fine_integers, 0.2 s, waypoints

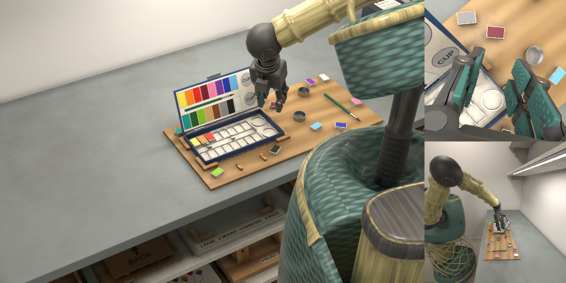R 634 3 847, 27 -22 -94, -63 -77 0, 38. Camera -638 466 1827, 75 -18 -64, -24 -97 -1
63371,317,84728,28085,-10012,5065,3800

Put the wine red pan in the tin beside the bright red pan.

67461,-1813,84412,28906,-8160,5196,3800
